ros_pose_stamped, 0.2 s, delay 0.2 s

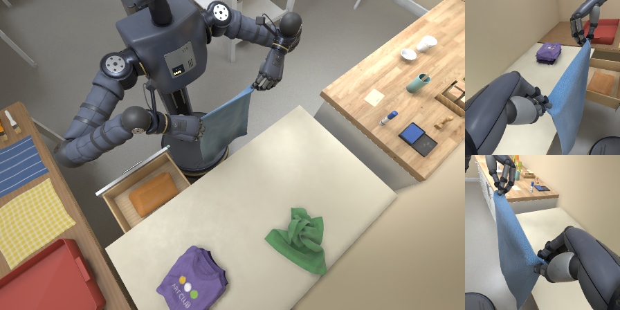R 408 -130 1166, -21 38 -90, 74 66 10, 0, tips 14 39 125, 21 53 126, 4 50 127, -12 47 122, -28 49 110. L 410 139 1177, -22 -38 -90, -74 67 -10, 0, tips 13 -52 121, 22 -51 126, 3 -47 124, -13 -47 122, -28 -49 110. Base. Camera 780 -290 1839, -29 26 -92, 63 77 2
right_pose: {position: {x: 0.4077, y: -0.1297, z: 1.1663}, orientation: {x: -0.387, y: -0.895, z: -0.135, w: 0.177}}
right_gripper: {position: 0.0000}
right_thumb: {thumb_x: 0.0144, thumb_y: 0.0391, thumb_z: 0.1252}
right_index: {index_x: 0.0213, index_y: 0.0533, index_z: 0.1261}
right_middle: {middle_x: 0.0038, middle_y: 0.0498, middle_z: 0.1272}
right_ring: {ring_x: -0.0124, ring_y: 0.0471, ring_z: 0.1218}
right_little: {little_x: -0.0275, little_y: 0.0488, little_z: 0.1097}
left_pose: {position: {x: 0.4100, y: 0.1388, z: 1.1769}, orientation: {x: 0.384, y: -0.896, z: 0.134, w: 0.179}}
left_gripper: {position: 0.0000}
left_thumb: {thumb_x: 0.0129, thumb_y: -0.0524, thumb_z: 0.1213}
left_index: {index_x: 0.0225, index_y: -0.0512, index_z: 0.1259}
left_middle: {middle_x: 0.0025, middle_y: -0.0466, middle_z: 0.1236}
left_ring: {ring_x: -0.0127, ring_y: -0.0468, ring_z: 0.1219}
left_little: {little_x: -0.0276, little_y: -0.0485, little_z: 0.1095}
base: {forward: 0.0000, left: 0.0000, turn_left: 0.000}

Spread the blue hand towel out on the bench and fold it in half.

right_pose: {position: {x: 0.4242, y: -0.1298, z: 1.1079}, orientation: {x: -0.402, y: -0.889, z: -0.141, w: 0.167}}
right_thumb: {thumb_x: 0.0196, thumb_y: 0.0784, thumb_z: 0.1046}
right_index: {index_x: 0.0190, index_y: 0.0312, index_z: 0.1162}
right_middle: {middle_x: 0.0050, middle_y: 0.0370, middle_z: 0.1201}
right_ring: {ring_x: -0.0124, ring_y: 0.0476, ring_z: 0.1217}
right_little: {little_x: -0.0275, little_y: 0.0496, little_z: 0.1096}
left_pose: {position: {x: 0.4258, y: 0.1399, z: 1.1181}, orientation: {x: 0.401, y: -0.889, z: 0.142, w: 0.167}}
left_thumb: {thumb_x: 0.0196, thumb_y: -0.0784, thumb_z: 0.1053}
left_index: {index_x: 0.0188, index_y: -0.0300, index_z: 0.1153}
left_middle: {middle_x: 0.0049, middle_y: -0.0390, middle_z: 0.1192}
left_ring: {ring_x: -0.0127, ring_y: -0.0471, ring_z: 0.1219}
base: {forward: -0.0001, left: 0.0000, turn_left: 0.000}
